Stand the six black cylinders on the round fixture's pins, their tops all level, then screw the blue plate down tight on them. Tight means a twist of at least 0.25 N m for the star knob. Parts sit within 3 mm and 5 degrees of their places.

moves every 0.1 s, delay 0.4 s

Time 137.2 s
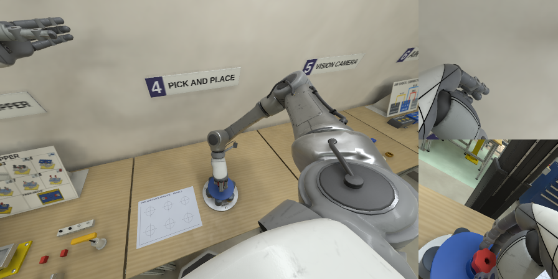C545 R513660334501600500486500401032t515527634i526574636m507575636r489546560e577553356 L403511359590491543544499410104t509510633i525388635m507387635r489387631e357573245

R499499501501555501500t502534488
R499499501501554501500t502534488
R498499501502555501500t502534488e507499496
R498499501502555500500t502534488i497481494
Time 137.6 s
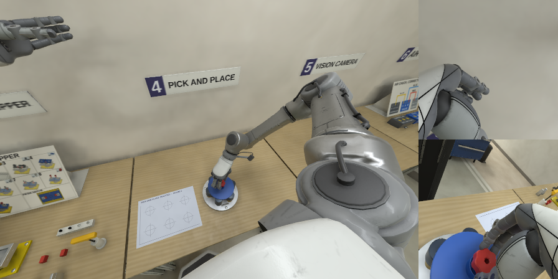C545 R513660334502600499419501442032t515527634i526574636m507575636r489546560e594550348 L403510359590491543544499410104t509510633i525388635m507387635r489387631e357573246

R500499501502555500500t502535487m499484494e497519502
R500499501502555500500t502535487
R500499501502554500500t502535487e480538508
R500499501502554499500t502536487i497483494
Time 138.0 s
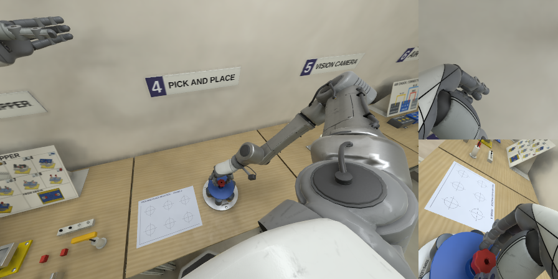C545 R513659334500600498402501518032t514526634i526573636m507574635r489546560e599550346 L402510359590491543544499410104t509510633i525388635m507387635r489387631e357573246

R501499500502548499500t503536486e471540510
R501499500501539499500t503536487
R500499500501533499500t503536487
R500499499501532499500t503536487i496484495e476528503
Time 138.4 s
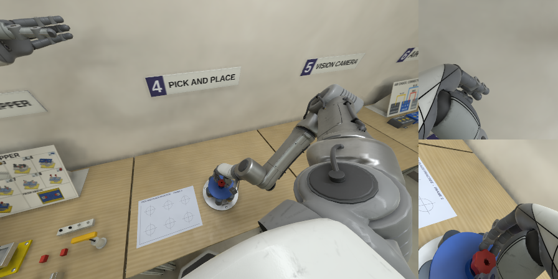C545 R513659334499600499444501583032t514525634i527572636m507574635r489546560e593565348 L402510359590491543544499410104t509510633i525388635m507387635r489387631e358573246

R500499499501532499500t503537487
R500499499501531499500t503537487e478524501
R500498499501523499500t503537487
Rt503537487m499486495
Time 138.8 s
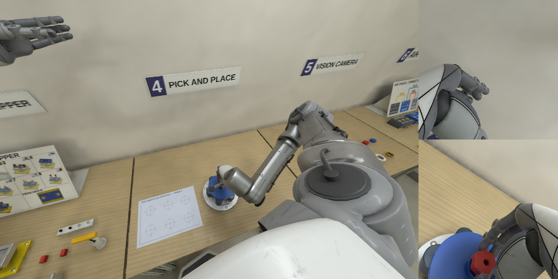C545 R514659334500600499498501600031t514525634i527572635m507573635r489546560e584577349 L403511359590491543544499410104t509510633i525388635m507387635r489387631e358573246

Rt503537486
Rt503537486
R501499499500501500500t502533489i496485495m500486495
Rt501516496i498493498m500494498
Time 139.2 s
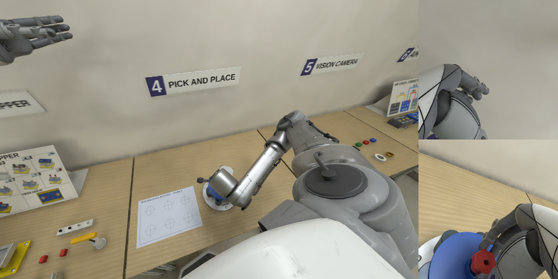C545 R514659334500600499534500594032t514525634i527572635m507573635r489546560e579584349 L403510359590491543544499410104t509510633i525388635m507387635r489387631e358573246

Rt500499500i501500500m499500500
Ri500501500m499500500
Rm500501500
Rt500501500i499501500
Rt500499500i500502500m500502500
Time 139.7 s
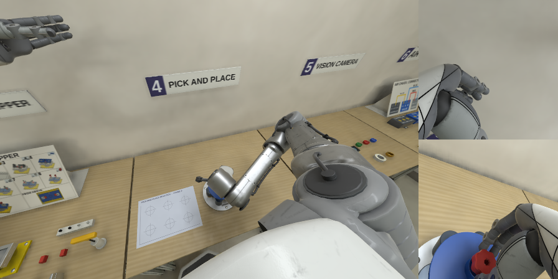C545 R514659334500600500534500594033t514524634i527572635m507574636r489546560e579584349 L403510359590491543544499410104t509510633i525388635m507387635r489387631e358573246

Rt499496500i500506500m500505500r500499502
Rt499494499i499509499m500508499r500499505
Rt499496500i499508500r500498508
Ri499504500r500498507
